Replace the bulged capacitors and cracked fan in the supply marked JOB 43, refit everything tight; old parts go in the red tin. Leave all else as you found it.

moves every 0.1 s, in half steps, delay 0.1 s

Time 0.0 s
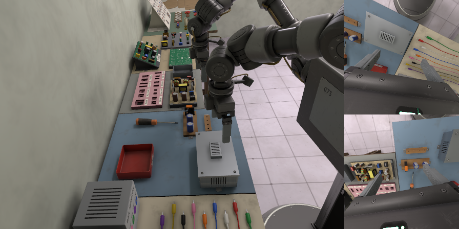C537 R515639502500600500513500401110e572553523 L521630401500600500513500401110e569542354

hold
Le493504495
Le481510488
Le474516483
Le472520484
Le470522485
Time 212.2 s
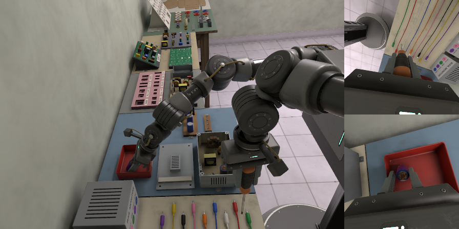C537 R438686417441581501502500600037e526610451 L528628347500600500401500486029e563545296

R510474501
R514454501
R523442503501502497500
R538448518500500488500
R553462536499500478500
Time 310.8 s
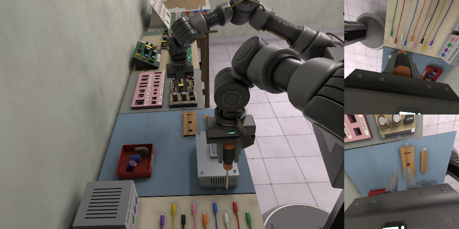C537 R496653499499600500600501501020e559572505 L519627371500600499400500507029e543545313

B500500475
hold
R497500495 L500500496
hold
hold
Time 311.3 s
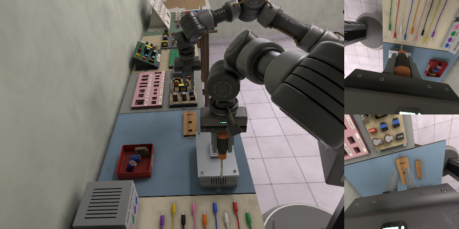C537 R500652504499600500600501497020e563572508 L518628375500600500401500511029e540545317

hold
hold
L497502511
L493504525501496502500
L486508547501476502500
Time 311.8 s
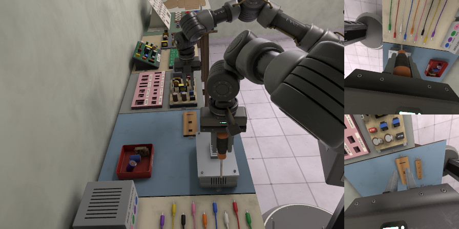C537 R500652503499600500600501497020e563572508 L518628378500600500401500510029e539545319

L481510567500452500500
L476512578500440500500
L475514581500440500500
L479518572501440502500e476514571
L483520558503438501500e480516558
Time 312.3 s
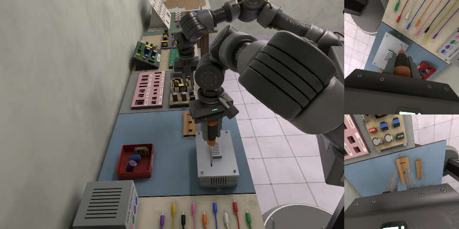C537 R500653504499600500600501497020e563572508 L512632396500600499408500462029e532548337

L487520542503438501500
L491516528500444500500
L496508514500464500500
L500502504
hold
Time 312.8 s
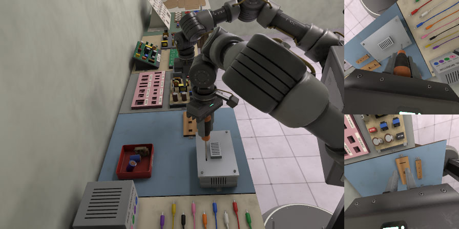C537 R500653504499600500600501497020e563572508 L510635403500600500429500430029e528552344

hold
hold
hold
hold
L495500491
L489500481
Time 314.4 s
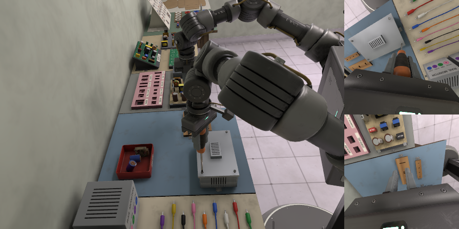C537 R500652504499600500600501497020e563572508 L505641396500600500435500424029e525555338

hold
hold
L500508500500546500500
L500506500500594500500
L500506500500614500500e510486506
L500506500500616500500
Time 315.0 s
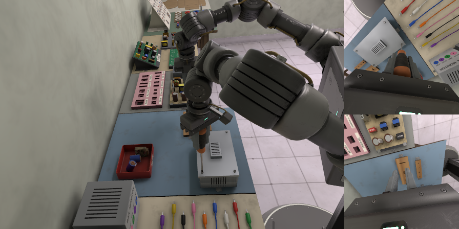C537 R500652504499600500600501497020e563572508 L505641396500600500415500448029e526555338

L500506500500618500500
L500506500500618500500e514486508
L500506500500618500500
L500506500500620500500
L500506500500618500500e498502501
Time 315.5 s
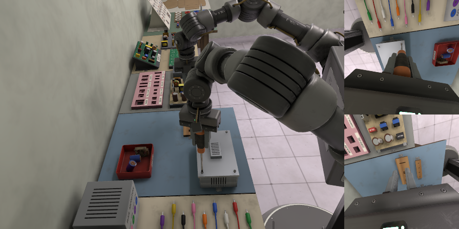C537 R500652504499600500600501497020e563572508 L505641396500600500418500557029e530550340

L500506500500618500500
L500506500500618500500e495506499
L500506500500618500500
L499506498500620500500
L499506498500620500500e495506496
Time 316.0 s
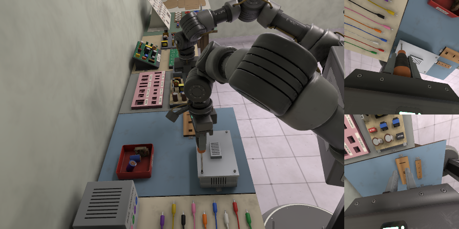C537 R500652504499600500600501497020e563572508 L505641396500600500509500600029e530549340

L499506498500618500500
L499506498499618498500
L499508498500618500500e495506499
L500506500500620500500
L499504498500616500500e496502500
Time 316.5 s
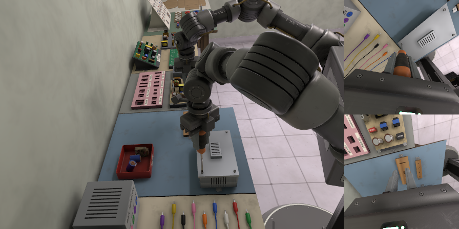C537 R500652504499600500600501497020e563572508 L505641396500600500591500541029e530550340

L499504498500616500500e496504500
L499504498500616500500
L500504500500618500500e497506502
L500504500500616500500
L500504500500620500500
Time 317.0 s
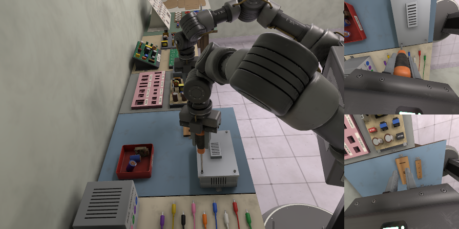C537 R500652504499600500600501497020e563572508 L505641396500600500581500441029e530550340

L498504501499618498500
L500504500498612501500
L500504500500570500500
L499504498500528500500
hold
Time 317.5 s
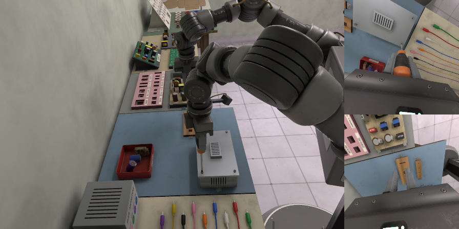C537 R500652504499600500600501497020e563572508 L505641396500600500511500401029e532548341

hold
L500498500
L500492500500492500500
L500490500500452500500
L500494500500410500500
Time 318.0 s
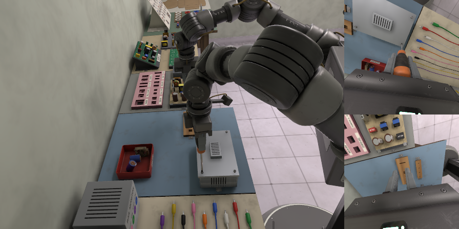C537 R500653504499600500600501497020e563572508 L505641396500600500512500401029e532548341

L500498500500386500500
L500500500500380500500e486512496
L500500500500382500500
L503500501500382500500
L502500499500382500500
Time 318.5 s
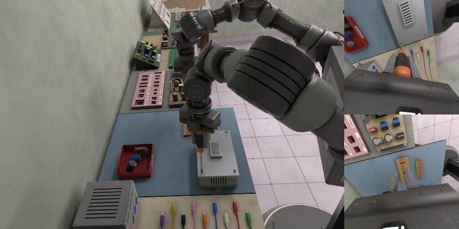C537 R500652504499600500600501497020e563572508 L505640396500600500592500462029e528552339

L500500500500380500500
L500500500500380500500e491514496
L501500502500380500500
L501498502500380500500
L500498500500380500500
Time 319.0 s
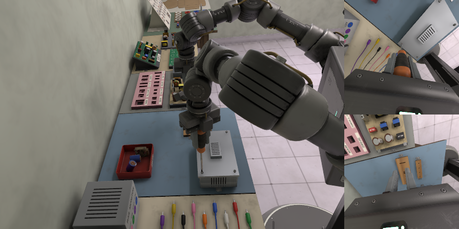C537 R500652504499600500600501497020e563572508 L505640396500600500577500563029e525556337

L500500500500382500500e492508498
L500500500500380500500e503494501
L502500499500380500500
L503500501500380500500e500500500
L500500500500382500500e506494503
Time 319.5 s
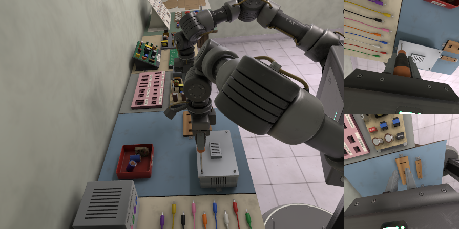C537 R500653504499600500600501497020e563572508 L505640396500600500481500598029e524557337

L500500500500380500500
L500498500500378500500e497504499
L500498500500380500500e504494502
L500500500500382500500
L502502499500390500500e495506499
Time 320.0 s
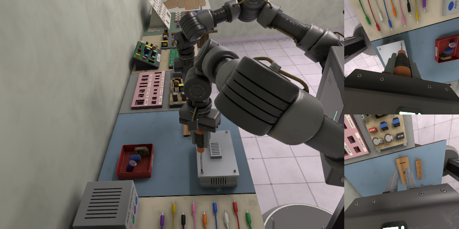C537 R500652504499600500600501497020e563572508 L505640396500600500408500539029e524557337

L500506500500428500500
L500510500500480500500
L500508500500544500500
L500506500500594500500
L500506500500616500500e511486503
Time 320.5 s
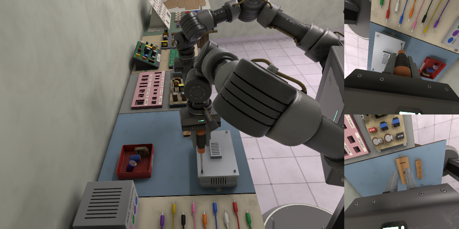C537 R500652504499600500600501497020e563572508 L505641396500600500400500509029e523558337

L500506500500624500500
L500506500500624500500
L500506500500624500500
L500506500500622500500
L499506498500624500500
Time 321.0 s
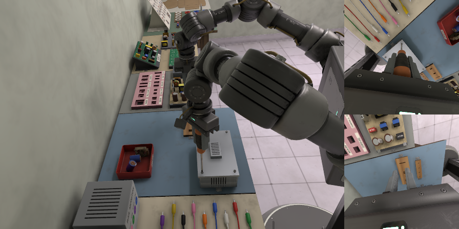C537 R500652504499600500600501497020e563572508 L505641396500600500462500592029e526554338

L499506498500622500500
L499506498500622500500
L500506500500624500500e514484508
L500506500500624500500
L500506500500624500500
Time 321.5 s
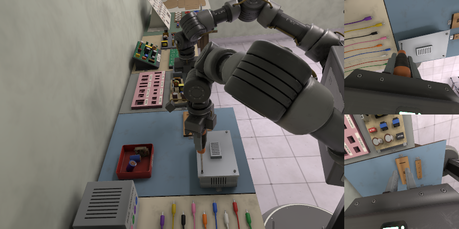C537 R500652504499600500600501497020e563572508 L505641396500600500564500577029e529550340

L499506498500624500500e500500500
L499506498500624500500
L499506498500622500500e495506496
L500506500500622500500
L500506500500624500500
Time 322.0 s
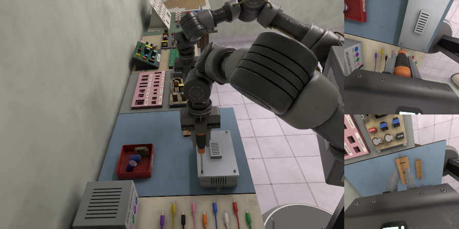C537 R500652504499600500600501497020e563572508 L505641396500600500598500478029e530550340

L500506500500626500500e502498503
L500506500500624500500
L497506499499624498500
L497506499499616498500
L500506500500574500500
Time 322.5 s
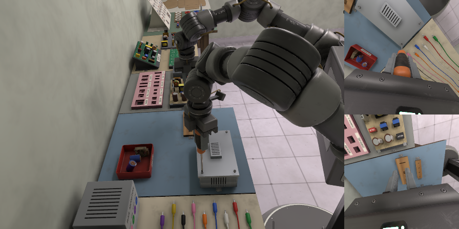C537 R500652504499600500600501497020e563572508 L505641396500600500525500403029e532548342

L500506500500530500500
hold
hold
L500498500
L500492500500494500500
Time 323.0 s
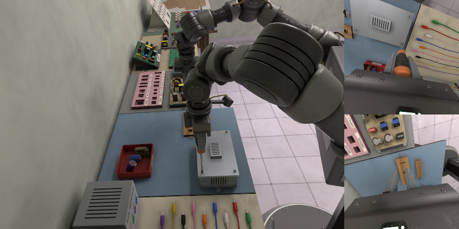C537 R500652504499600500600501497020e563572508 L505641396500600500503500400029e532547342

L500490500500454500500
L502494499500408500500e493506492
L502498499500386500500
L499500498500380500500
L500500500500380500500
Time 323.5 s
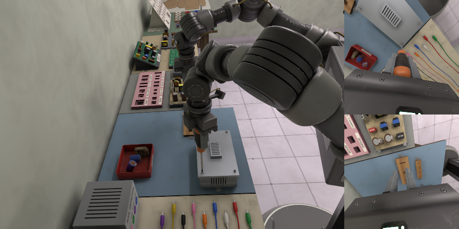C537 R500652504499600500600501497020e563572508 L505640396500600500563500422029e530550340

L502500499500382500500e488514491
L502500499500380500500
L500500500500380500500
L501500502500382500500
L500500500500380500500e489512497
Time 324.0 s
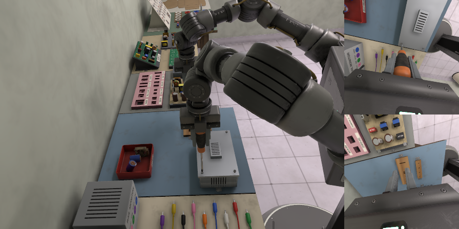C537 R500652504499600500600501497020e563572508 L505640396501600500598499519029e526554338

L500500500498380501500
L500500500498380501500
L501500502500382500500
L500500500500380500500e493512495
L500500500500382500500e504494500
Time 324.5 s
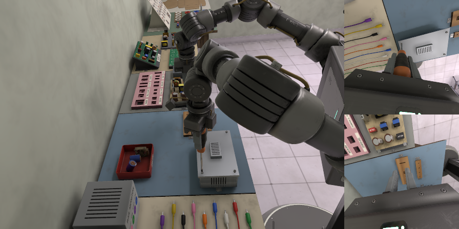C537 R500653504499600500600501497020e563572508 L505640396500600500530500595029e523558337

L502498499500382500500
L503498501500382500500e498502501
L500500500500380500500e504494502
L500500500500380500500
L500498500500380500500e497504499
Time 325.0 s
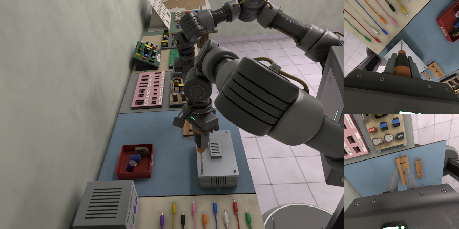C537 R500652504499600500600501497020e563572508 L505640396500600500430500572029e524557337

L500500500500380500500e504498502
L500500500500390500500e504496502
L503506501500428500500
L502510499500480500500
L499508498500544500500
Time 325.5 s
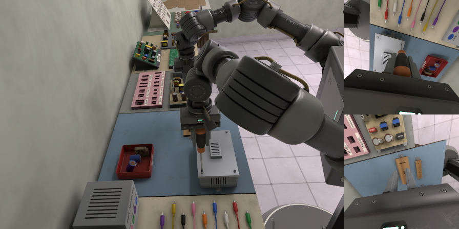C537 R500652504499600500600501497020e563572508 L505641396500600500400500494029e523558337

L500506500500592500500e508488502
L500506500500614500500
L500506500500622500500
L500506500500622500500
L500506500500622500500
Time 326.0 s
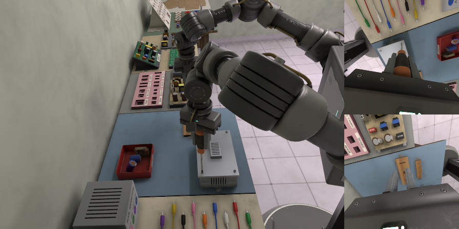C537 R500652504499600500600501497020e563572508 L505641396500600500423500563029e525555338

L500506500500622500500
L500506500500620500500
L499506498500622500500e512488505
L500506500500622500500
L500506500500624500500
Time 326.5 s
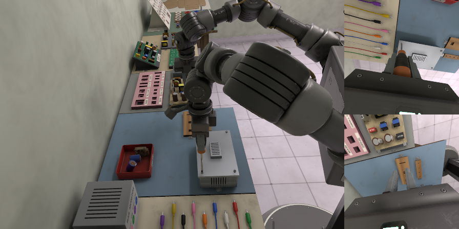C537 R500652504499600500600501497020e563572508 L505641396500600500529500596029e529551339

L500506500500622500500
L499506498500620500500e500500500
L499506498502622499500
L499506498499622498500e495504499
L500506500500624500500
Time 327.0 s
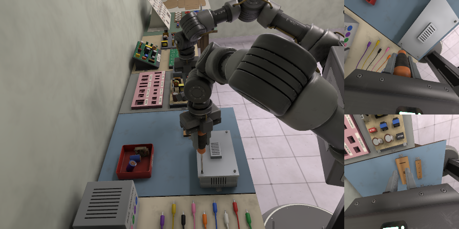C537 R500652504499600500600501497020e563572508 L505641396500600500598500519029e530550340

L500506500500622500500
L500506500500622500500e502500503
L498506501499622498500e492510498
L497506499499622498500
L499506498501620497500
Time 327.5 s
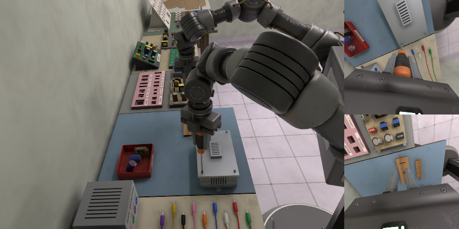C537 R500652504499600500600501497020e563572508 L505641396500600499563500422029e530550340

L500506500500614500500
L500506500500574500500
L500506500500530500500
hold
hold
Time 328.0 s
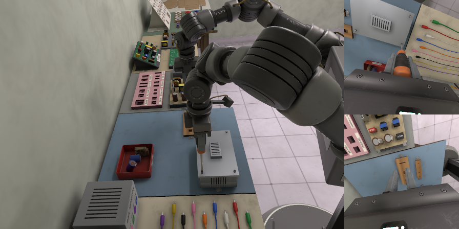C537 R500652504499600500600501497020e563572508 L505641396500600500503500400029e531548341

L500498500
L500492500500494500500
L500490500500454500500
L500494500500410500500
L500498500500386500500
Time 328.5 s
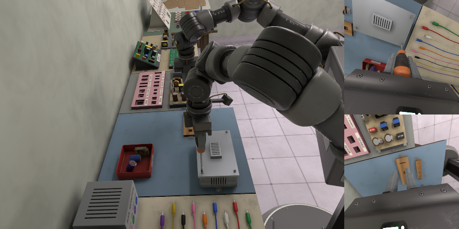C537 R500653504499600500600501497020e563572508 L505640396500600500525500403029e531549340

L499500498500380500500
L501502497500380500500
L502500499500382500500e489512493
L503500501500382500500
L501498502500382500500
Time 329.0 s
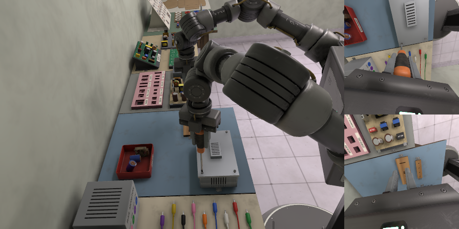C537 R500652504499600500600501497020e563572508 L505640395500600500594500466029e527553338

L500500500500380500500
L499500498500382500500e490514494
L500500500500382500500
L501500502500380500500
L501500502500380500500e501498502
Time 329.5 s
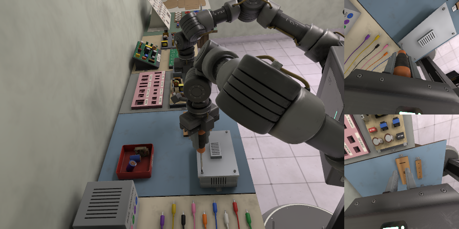C537 R500652504499600500600501497020e563572508 L505640396500600500567500574029e523558337

L500500500500380500500
L502498499500382500500e499502498
L502500499500382500500e504496502
L500500500500380500500e504494502
L500498500500382500500
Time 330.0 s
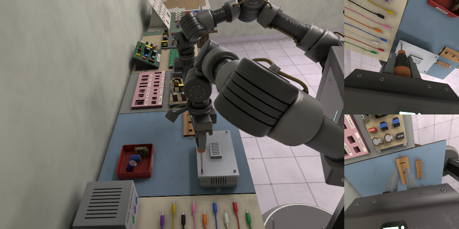C537 R500653504499600500600501497020e563572508 L505641396500600500466500594029e524557337

L500498500500382500500e501500502
L500500500500380500500e504496502
L500500500500382500500
L502500499500388500500
L500506500500428500500
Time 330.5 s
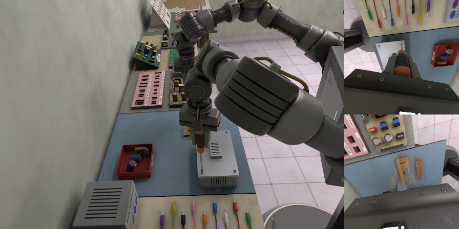C537 R500652504499600500600501497020e563572508 L505640396500600500401500516029e523559337

L500510500500480500500
L500508500500542500500
L500506500500592500500
L500506500500616500500
L500506500500622500500e511486503
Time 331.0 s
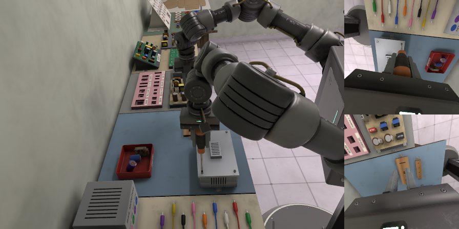C537 R500652504499600500600501497020e563572508 L505641396500600500407500536029e523559337

L500506500500622500500
L500506500500622500500
L500506500500622500500
L499506498500622500500e512484505
L499506498500622500500
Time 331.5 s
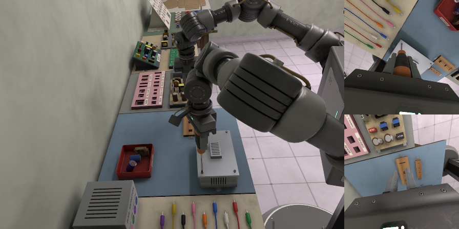C537 R500652504499600500600501497020e563572508 L505641396500600500487500599029e526555338

L500506500500622500500
L500506500500622500500e513486506
L500506500500622500500
L500506500500624500500
L500506500500622500500
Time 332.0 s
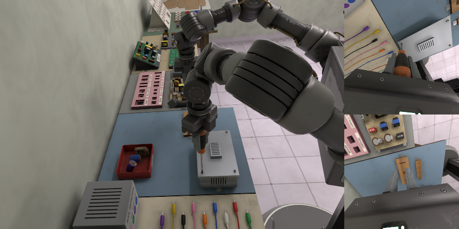C537 R500652504499600500600501497020e563572508 L505642396500600500581500558029e529551340

L499506498500620500500e499500498
L499506498500622500500
L499506498500624500500e496504498
L500506500500622500500
L500506500500622500500
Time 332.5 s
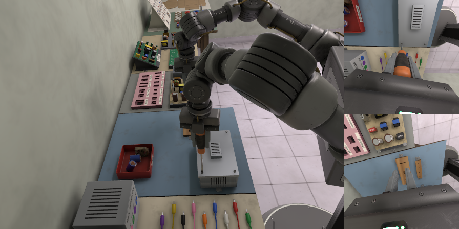C537 R500652504499600500600501497020e563572508 L505642396500600500590500456029e530550340

L498506501500622500500e501498502
L498506501500622500500
L498506501499612498500
L500506500500572500500
L500506500500530500500
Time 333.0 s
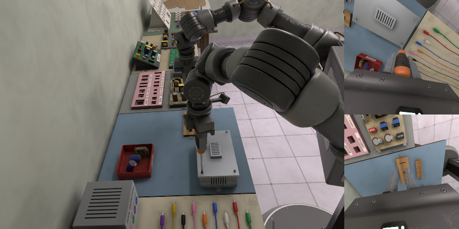C537 R500652504499600500600501497020e563572508 L505642396500600499509499400029e531548341

hold
hold
L499498498
L499492498502494499500
L500490500500454500500
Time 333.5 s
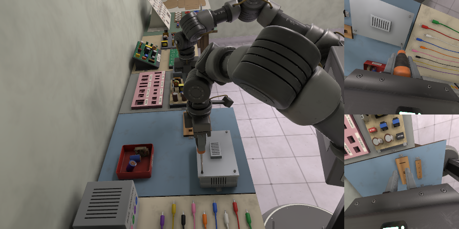C537 R500653504499600500600501497020e563572508 L505641396500600500504500400029e532548341

L502494499500408500500
L502498499500386500500e489512493
L500500500500382500500
L500500500500380500500
L500500500500380500500
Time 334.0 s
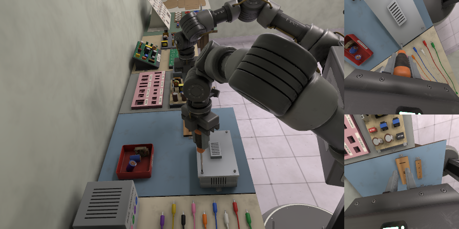C537 R500652504499600500600501497020e563572508 L505640396500600500578500437029e529552339

L500500500500380500500
L502500499500382500500e489512497
L502500499500380500500
L502500499500380500500
L500500500500380500500
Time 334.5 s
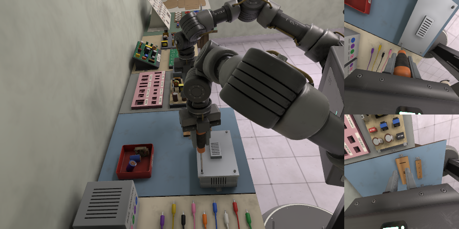C537 R500652504499600500600501497020e563572508 L505641396500600500592500540029e525556337

L500500500500382500500e491512501
L500500500500380500500
L501498502500382500500e504496502
L501500502500380500500
L502500499500380500500e502498503
